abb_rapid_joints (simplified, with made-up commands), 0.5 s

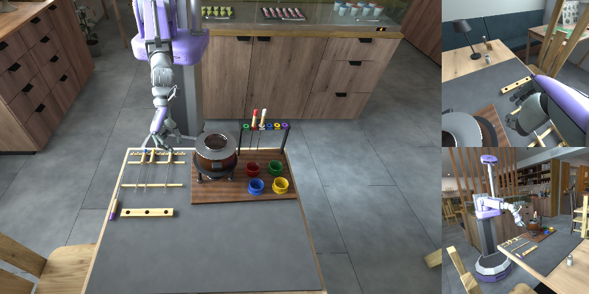R joints -23 83 27 -10 -45 78, 647 255 213, 17 57 -80, 79 -56 -23, 25, tips 15 28 122, 24 68 123, 6 68 123, -9 31 78, -18 32 70. Torso joints 697. Base. Camera 1221 511 841, -68 -11 -72, -18 98 3
MoveAbsJ [-22.5,82.6,27.4,-10.3,-44.8,78.3], v10, fine, tool0;
g_MoveTo 25.3;
Set_thumb [15.0,27.5,121.6];
Set_index [24.0,67.8,123.4];
Set_middle [5.8,67.8,123.1];
Set_ring [-8.6,31.2,78.0];
Set_little [-18.2,32.1,70.1];
Set_torso [696.9];
Set_base [0.0,0.0,0.0];

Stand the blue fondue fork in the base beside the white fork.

MoveAbsJ [-20.8,77.4,18.9,-29.0,-55.3,98.6], v300, fine, tool0;
g_MoveTo 25.5;
Set_thumb [14.8,27.4,121.6];
Set_middle [5.8,67.7,123.1];
Set_ring [-8.6,31.0,77.5];
Set_little [-17.9,32.4,70.6];
